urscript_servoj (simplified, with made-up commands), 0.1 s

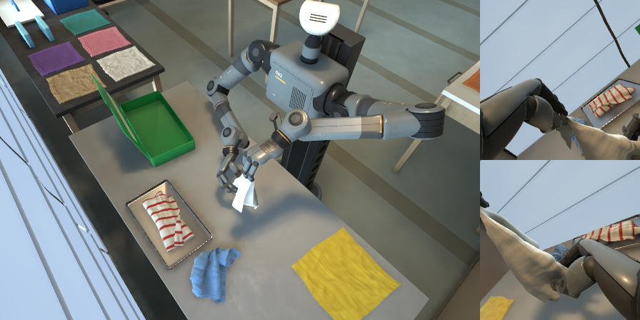R joints 28 36 -63 115 -10 -33 130, 500 126 125, 7 92 -38, 100 -7 0, 9, tips 17 30 124, 24 55 125, 6 57 125, -14 59 121. L joints -5 121 15 144 51 -46 87, 517 193 315, 37 -3 -93, -93 7 -37, 0, tips 16 -37 124, 24 -49 124, 6 -47 124, -13 -48 121. Torso joints 630. Base. Camera 904 588 1106, -40 -45 -80, -77 64 3
right: servoj([0.4873, 0.6204, -1.0915, 2.0057, -0.1795, -0.5683, 2.2736])
right: rq_move(230)
right: set_thumb([0.017, 0.030, 0.124])
right: set_index([0.024, 0.055, 0.125])
right: set_middle([0.006, 0.057, 0.125])
right: set_ring([-0.014, 0.059, 0.121])
left: servoj([-0.0862, 2.1105, 0.2615, 2.5163, 0.8944, -0.7955, 1.5182])
left: rq_move(255)
left: set_thumb([0.016, -0.037, 0.124])
left: set_index([0.024, -0.049, 0.124])
left: set_middle([0.006, -0.047, 0.124])
left: set_ring([-0.013, -0.048, 0.121])
set_torso([0.630])
set_base([0.000, 0.000, 0.0000])

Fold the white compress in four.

right: rq_move(253)
right: set_thumb([0.017, 0.035, 0.124])
right: set_index([0.024, 0.050, 0.124])
right: set_middle([0.006, 0.052, 0.124])
right: set_ring([-0.014, 0.054, 0.121])
left: rq_move(254)
left: set_thumb([0.021, -0.072, 0.107])
left: set_index([0.023, -0.031, 0.115])
left: set_middle([0.006, -0.038, 0.119])
set_base([0.000, 0.000, -0.0003])
